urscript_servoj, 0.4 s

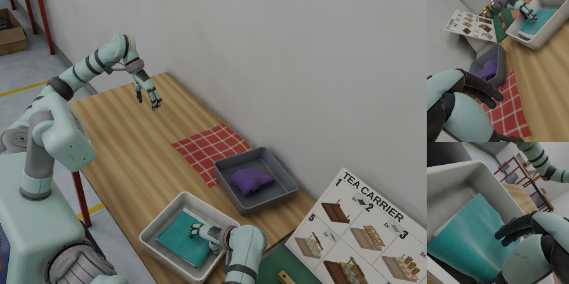R joints 45 88 -19 110 163 -90 -49, 446 -262 857, 1 22 -98, -24 95 21, 67, tips 13 -1 105, 18 79 105, 3 79 105. L joints 86 67 -22 91 146 -112 10, 559 209 1012, 2 -8 -100, -26 96 -8, 50, tips 13 -8 104, 18 -71 106, 3 -71 105. Torso joints 100. Base. Camera 48 -653 1784, 51 52 -68, 77 -63 10
servoj([0.7841, 1.5378, -0.3250, 1.9267, 2.8382, -1.5738, -0.8497]) # right
rq_move(42) # right
set_thumb([0.013, -0.001, 0.105]) # right
set_index([0.018, 0.079, 0.105]) # right
set_middle([0.003, 0.079, 0.105]) # right
servoj([1.4930, 1.1777, -0.3920, 1.5948, 2.5492, -1.9476, 0.1822]) # left
rq_move(95) # left
set_thumb([0.013, -0.008, 0.104]) # left
set_index([0.018, -0.071, 0.106]) # left
set_middle([0.003, -0.071, 0.105]) # left
set_torso([0.100])
set_base([0.000, 0.000, 0.0000])

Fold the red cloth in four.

servoj([0.7966, 1.5516, -0.3189, 1.9204, 2.8638, -1.5908, -0.8388]) # right
set_middle([0.003, 0.080, 0.105]) # right
set_index([0.018, -0.071, 0.105]) # left
